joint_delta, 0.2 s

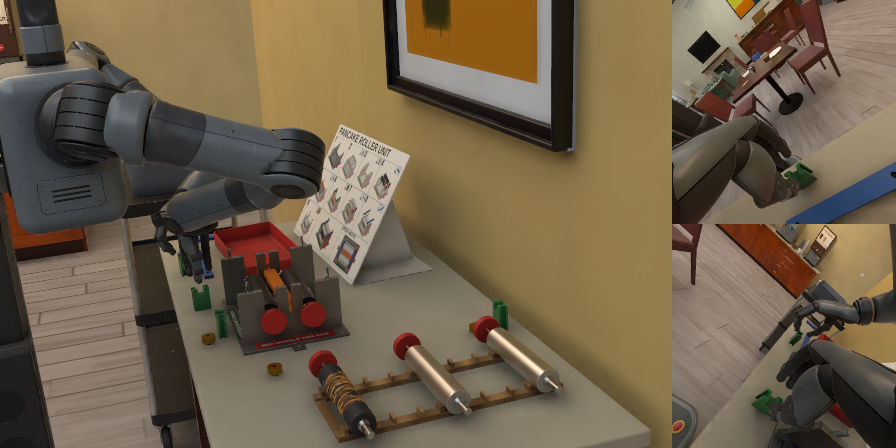R joints 69 31 -105 125 28 -40 44, 270 143 77, 1 0 -100, 3 100 0, 30, tips 17 23 123, 26 70 125, 6 70 125, -15 70 121. L joints 42 93 -76 128 99 -84 -141, 285 367 67, 1 -1 -100, 100 -3 1, 29, tips 17 -24 123, 26 -70 124, 6 -70 125, -15 -70 121. Torso joints 768. Base. Camera -25 -1446 666, 34 89 -31, 92 -38 -8

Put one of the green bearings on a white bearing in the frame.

R490496496489491505497499t500500500i500500500m500499500r500500500 L500501500502499500504501t500501500i500500500m500501500r500500500 B500500500
